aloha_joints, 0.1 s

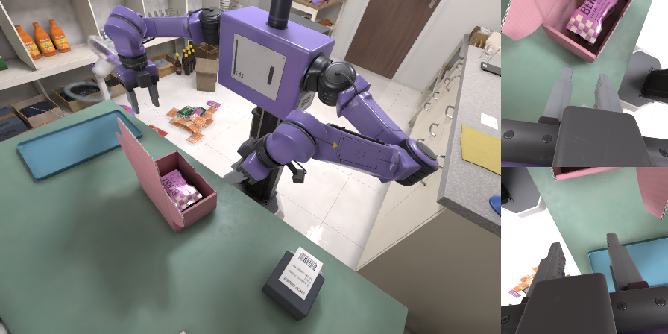R joints 76 52 118 118 -38 -135 33, 430 -174 1050, 0 5 -100, 99 -14 0, 52. L joints 56 71 137 120 -46 -95 -2, 449 201 1063, 13 -53 -84, -97 -24 0, 30. Torso joints 767. Base. Camera 745 414 1502, -58 -34 -74, -62 77 14
[0.982, 1.242, 2.385, 2.099, -0.810, -1.655, -0.032, 0.32, 1.328, 0.904, 2.060, 2.062, -0.668, -2.351, 0.569, 0.55, 0.767, 0.000, 0.000, 0.000]

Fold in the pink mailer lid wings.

[1.147, 0.986, 2.216, 1.731, -0.751, -1.820, -0.262, 0.29, 1.314, 0.792, 2.072, 1.831, -0.740, -2.389, 0.460, 0.26, 0.768, 0.000, 0.000, 0.000]
